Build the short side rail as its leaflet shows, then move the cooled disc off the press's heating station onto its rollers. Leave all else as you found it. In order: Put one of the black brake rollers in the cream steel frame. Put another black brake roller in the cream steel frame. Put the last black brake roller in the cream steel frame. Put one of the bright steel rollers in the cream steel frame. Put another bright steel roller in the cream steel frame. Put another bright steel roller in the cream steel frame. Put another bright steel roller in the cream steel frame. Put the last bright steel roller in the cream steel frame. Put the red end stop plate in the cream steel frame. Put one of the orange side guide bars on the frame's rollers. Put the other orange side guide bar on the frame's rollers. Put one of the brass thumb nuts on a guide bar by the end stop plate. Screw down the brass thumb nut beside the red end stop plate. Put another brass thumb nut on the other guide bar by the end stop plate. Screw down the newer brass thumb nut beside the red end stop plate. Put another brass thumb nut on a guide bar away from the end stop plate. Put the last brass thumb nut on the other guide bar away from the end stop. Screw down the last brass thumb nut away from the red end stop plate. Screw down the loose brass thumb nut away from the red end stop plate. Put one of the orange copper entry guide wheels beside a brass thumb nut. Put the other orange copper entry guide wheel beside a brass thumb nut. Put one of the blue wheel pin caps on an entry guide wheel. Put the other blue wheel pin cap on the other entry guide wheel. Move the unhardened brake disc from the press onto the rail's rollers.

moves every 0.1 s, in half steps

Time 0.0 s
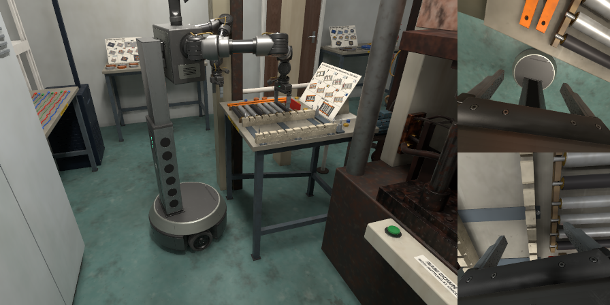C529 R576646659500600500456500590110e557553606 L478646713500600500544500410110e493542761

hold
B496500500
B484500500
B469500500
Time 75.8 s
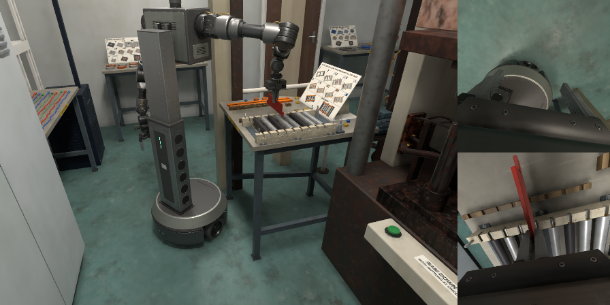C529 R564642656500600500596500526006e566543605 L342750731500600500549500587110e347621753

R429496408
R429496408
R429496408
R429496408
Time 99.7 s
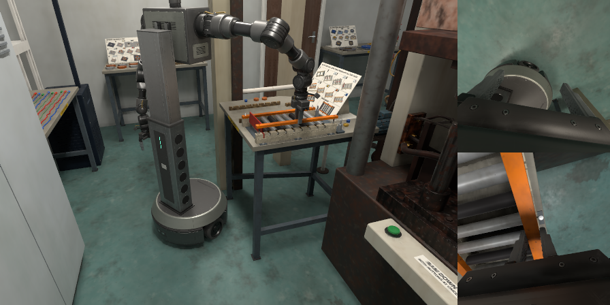C529 R589650601500600500527500404024e549538581 L342750731500600500549500587110e347621752

R500508500
R499506502
R499506502
R499508502
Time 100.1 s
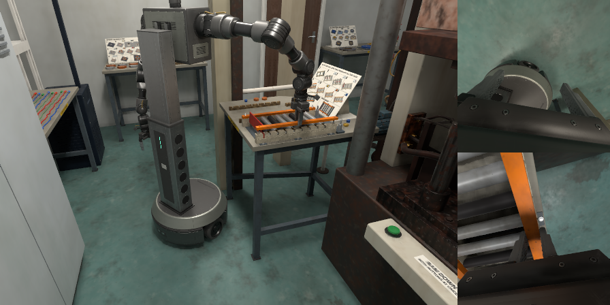C529 R589653601500600500527500404024e550538582 L342750731500600500549500587110e348621752

R499508502
R499508502
R499508502
R499508502
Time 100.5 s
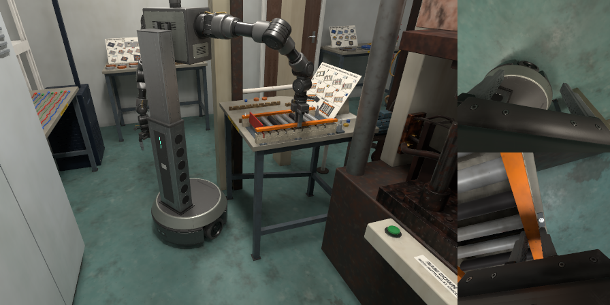C529 R589655601500600500527500404024e552539584 L342750731500600500549500587110e348621752

R499506502
R499506502
R499508502
R500508500
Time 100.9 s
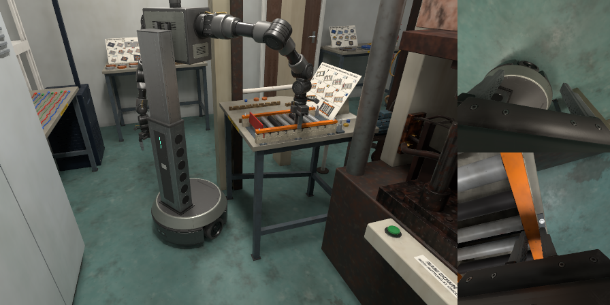C529 R589657601500600500527500404024e553539585 L342750731500600500549500587110e348621752

R499506502
R499502502500498500500
hold
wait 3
R499500502500498500510
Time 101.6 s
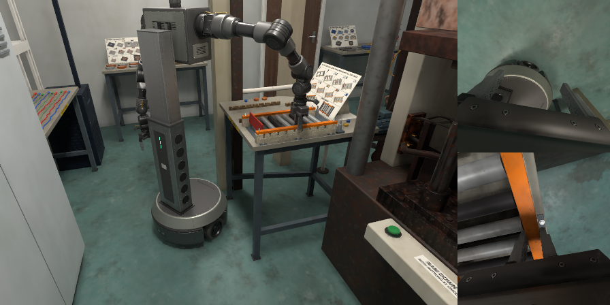C529 R589658601500600500527500404024e553539586 L342750731500600500549500587110e348621752

hold
hold
R498500499
R498484499
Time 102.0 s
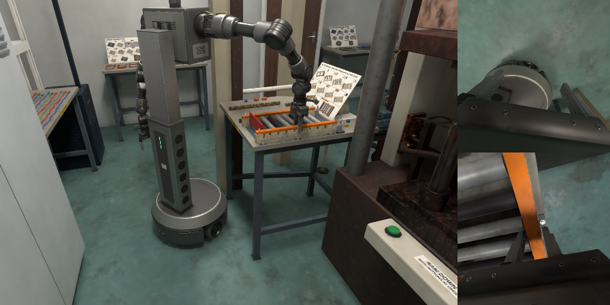C529 R589658601500600500528500404034e554539586 L342750731500600500549500587110e348621752

R499458497
R501434498
R498422499
R499416502
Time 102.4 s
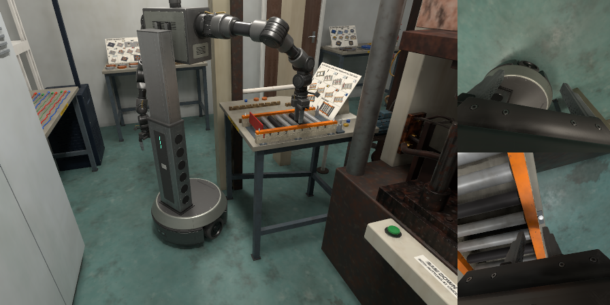C529 R589646601500600500528500404034e548536579 L342750731500600500549500587110e348621752

R500416500
R500432500
R500466500
hold
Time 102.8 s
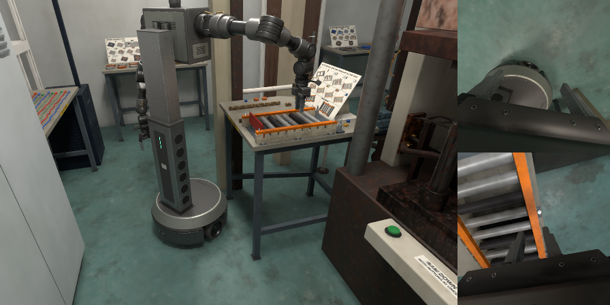C529 R589633601500600500528500404034e543534575 L342750731500600500549500587110e348621752

hold
R500500500
B500500501
B502500507
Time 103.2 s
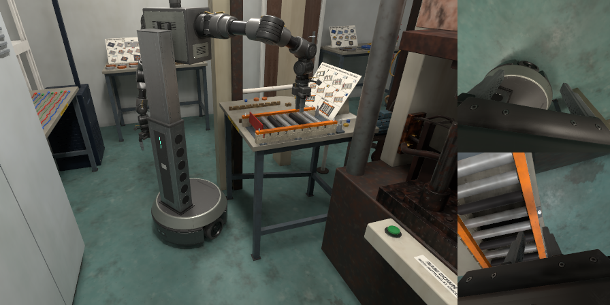C529 R589633601500600500528500404034e543534575 L342750731500600500549500587110e347621752

B504500519
R502500504 B506500532
L500500500 B508500543
R502500507 B510500554
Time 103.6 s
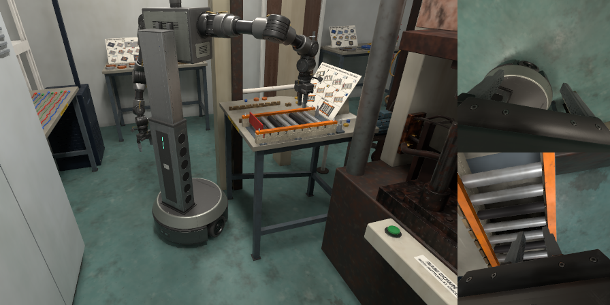C529 R597633620500600500537500407034e554534590 L338750725500600500540500592110e342621747

B511501561
B512501566
B512501568
R500498500 B512501570
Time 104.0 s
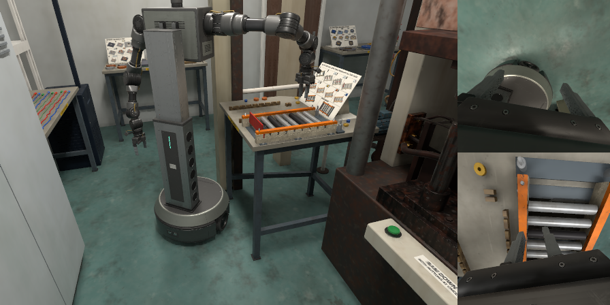C529 R607633663500600500555500417034e571534624 L332750712500600500520500598110e331621734

B512501569
B511501564
B509501555
B508501547
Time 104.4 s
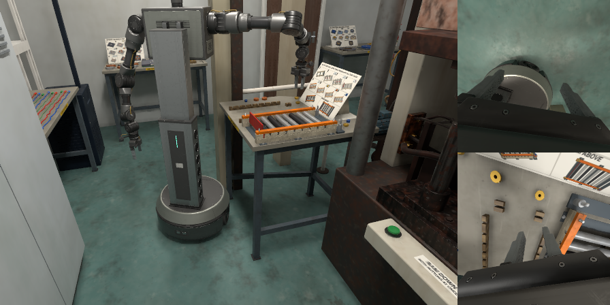C529 R609633704500600500571500429034e581534659 L329750699500600500501500600110e324621720

B506500536
R500500496 B503500523
hold
R501500493 L500500500
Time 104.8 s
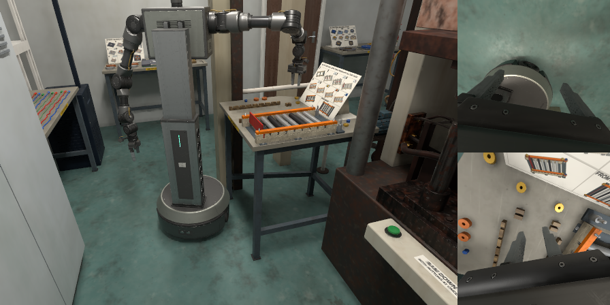C529 R607633718500600499575500434034e583534671 L329750694500600500494500600110e322621715

L500500500
hold
hold
hold
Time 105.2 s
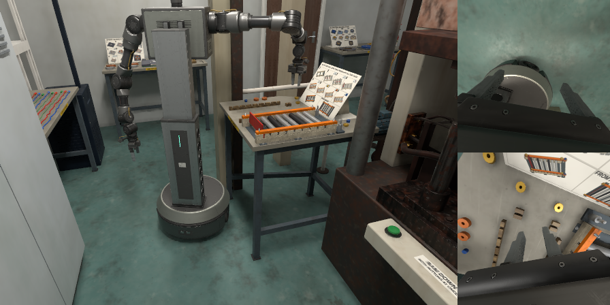C529 R607633718500600500575500434034e583534671 L329750694500600500494500600110e322621715

hold
hold
R502502504500504500510
R509510527500526500500
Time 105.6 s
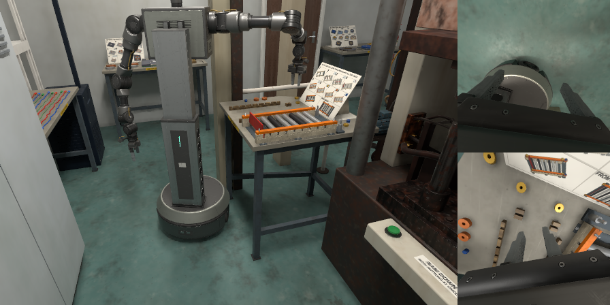C529 R607633719500600500575500434034e583534672 L329750694500600500494500600110e322621715

R515518550500550500500
R519522566500562500500
R522524567500564500500
R521524565500566500500
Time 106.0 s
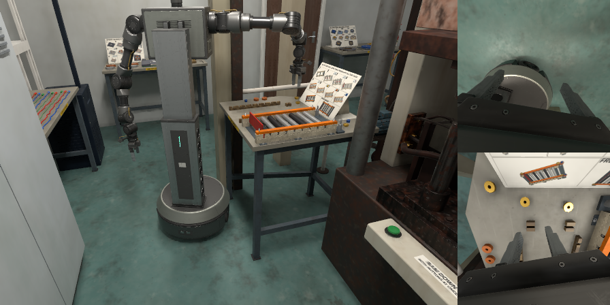C529 R611638730500600500543500410044e586537685 L329750694500600500494500600110e322621715

R520522563500566500500
R520522563499564498500
R520522563499564498500
R521524565500564500500
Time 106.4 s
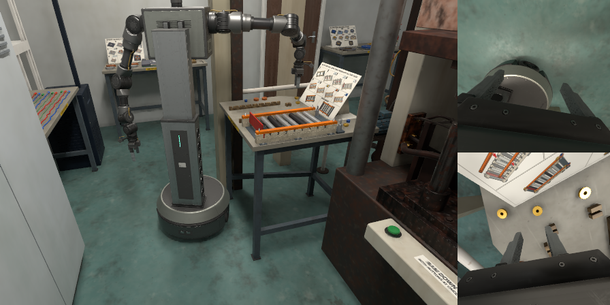C529 R615643743500600500497500400044e586541700 L329750694500600500494500600110e322621715

R522524567500564500500
R521524565499564498500
R520522561499564498500
R518524553502564499500
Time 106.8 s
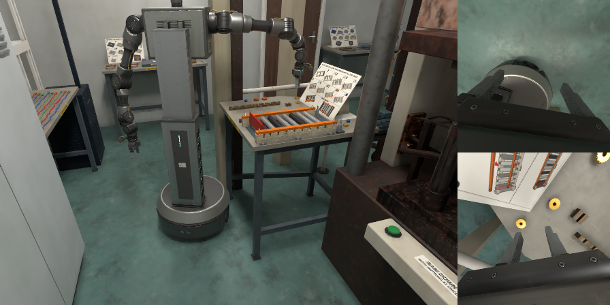C529 R620648757499600499453499412044e584547718 L329750694500600500494500600110e322621715

R515528546502558499500e478534570
R512548534499538498500e469544570
R508560525
R503546512
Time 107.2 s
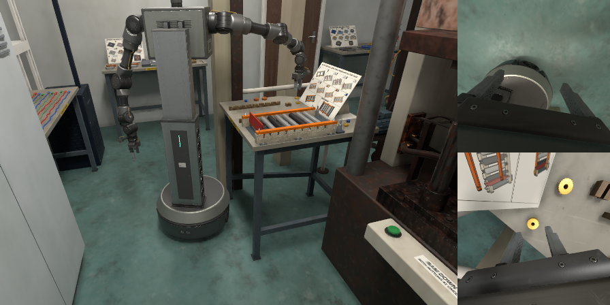C529 R622657764500600500430499429044e577557732 L329750694500600500494500600110e322621715

R502518506
hold
hold
hold
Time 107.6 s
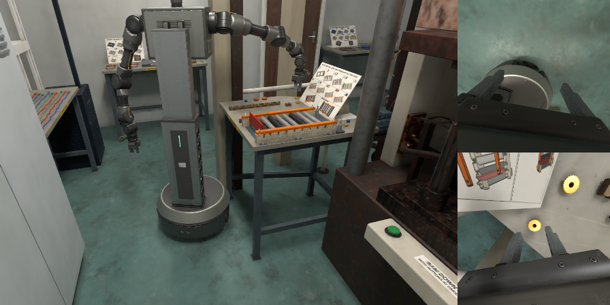C529 R622659765500600500430500429044e576559734 L329750694500600500494500600110e322621715

R497520499
R497540497
R497550497
R499548498502500499500
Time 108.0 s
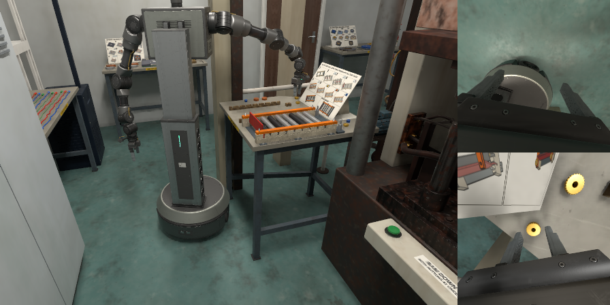C529 R622666765500600500430500428044e573565737 L329750694500600500494500600110e322621715

R500538500
R500524500
hold
R500504500
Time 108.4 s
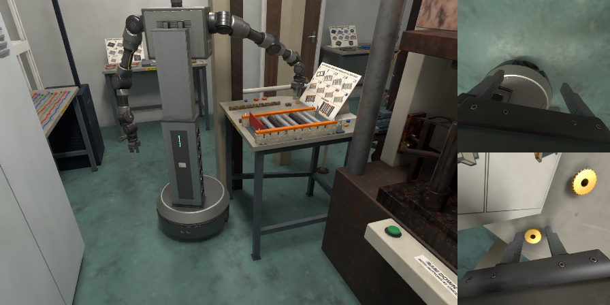C529 R621671765500600500430500428044e568572739 L329750694500600500494500600110e322621715

R502500499
R500500500500500500477
hold
R500500500
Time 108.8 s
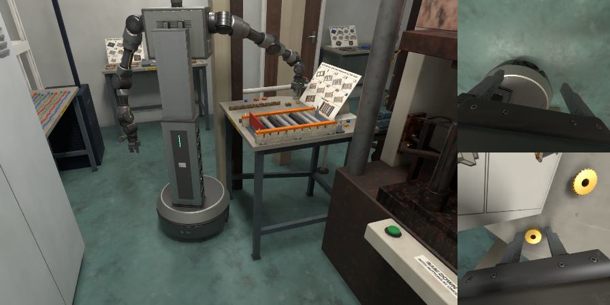C529 R622671765500600501430500428037e568572739 L329750694500600500494500600110e322621715

hold
hold
hold
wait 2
R502462499500500500490
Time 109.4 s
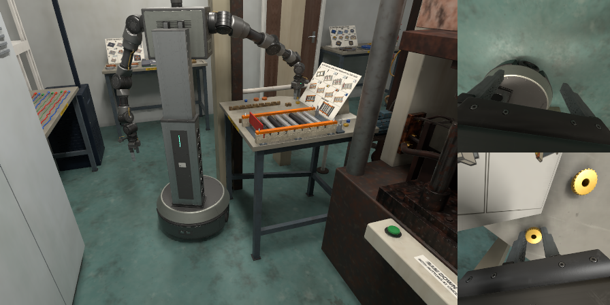C529 R621671765500600500430500428029e568572740 L329750694500600500494500600110e322621715

R499424498
R490402498
R476400495
R457402492
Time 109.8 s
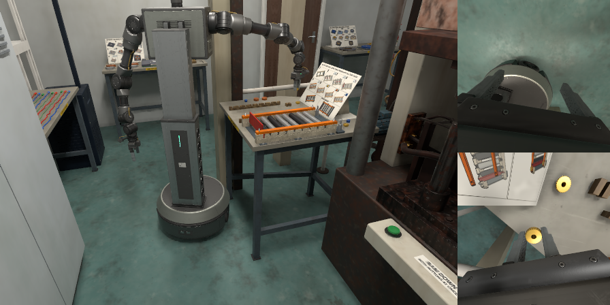C529 R619652764501600501430501428028e580554727 L329750694500600500494500600110e322621715

R440406491
R428408489
R430418489
R453448492
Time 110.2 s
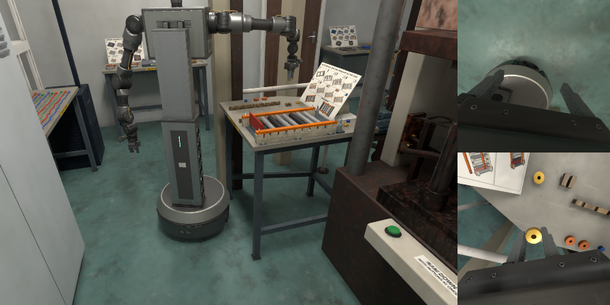C529 R606635762501600501430501428028e586542710 L329750694500600500494500600110e322621715

R481480495
hold
hold
hold
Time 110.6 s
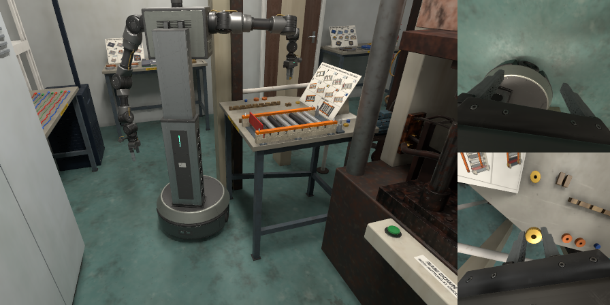C529 R605634761500600500430500428028e586541708 L329750694500600500494500600110e322621715

hold
R497498499
R496498502
hold
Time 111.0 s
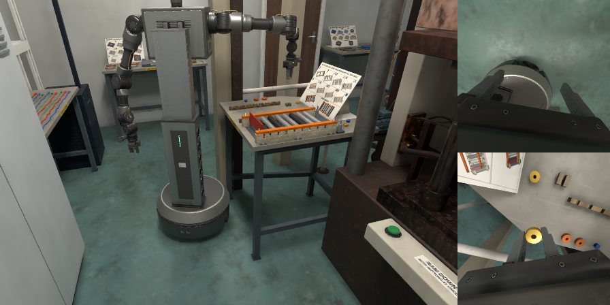C529 R604633761500600501430500429028e586541708 L329750694500600500494500600110e322621715

R498500501
hold
hold
hold
B495500493
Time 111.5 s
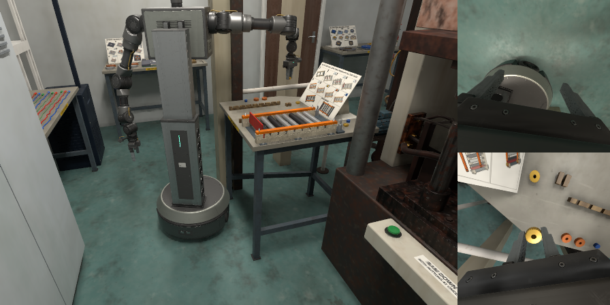C529 R604634761500600501430500428028e586541708 L329750694500600500494500600110e322621715

B486500480
R501498493 L500500500 B477501466
B469501455
B462502446
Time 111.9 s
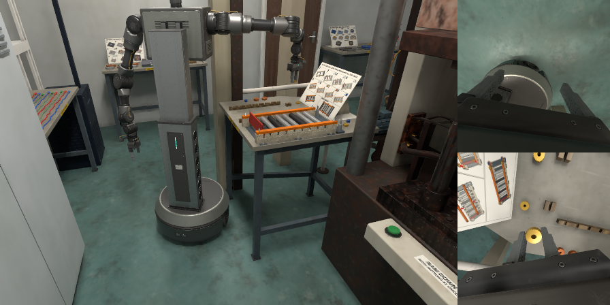C529 R609634735500600500423500436028e586541683 L328750694500600500503500600110e324621716

R499496494 L499500498 B455502437
B452503431
B450503428
R498498497 B451503429
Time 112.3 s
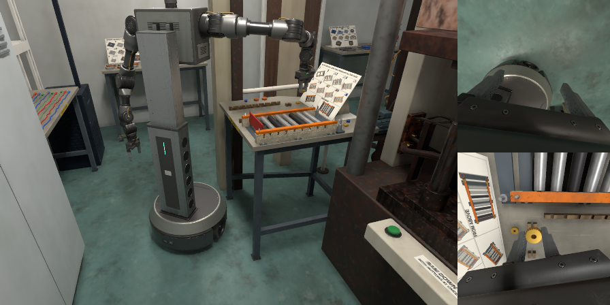C529 R611634674500600500412500453028e577541629 L327750694500600500524500597110e327621716

B453503432
B456503435
B463502446
B469502456
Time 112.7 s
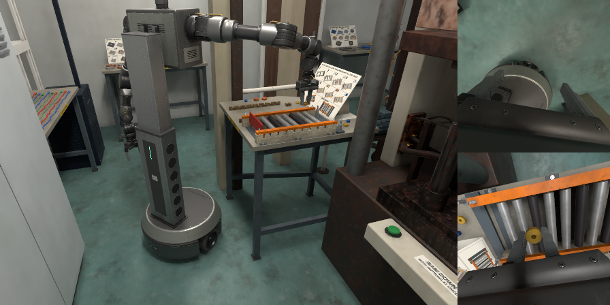C529 R600634618500600501404501471028e558541582 L326750694500600500543500590110e331621715

R501498508 B478501469
R503500510 B487501482
R504500512 L500500500
R503502509
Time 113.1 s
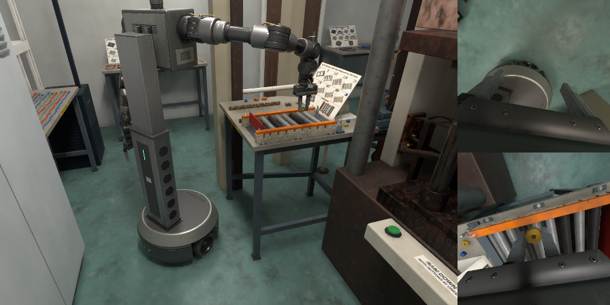C529 R594633603501600501403501477028e551541568 L326750693500600500548500588110e331621715

hold
hold
hold
R498498496
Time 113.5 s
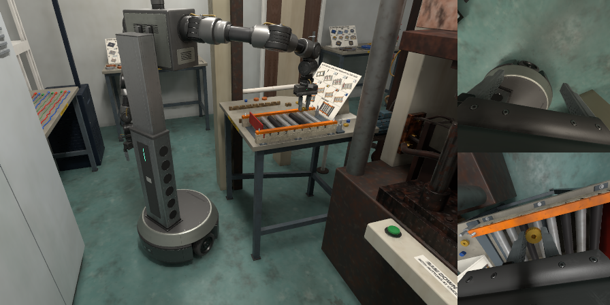C529 R595634603500600500403500477028e551541568 L326750693500600500548500588110e332621715

hold
hold
R478490514500486500500 B500500500
R451482525500468500500
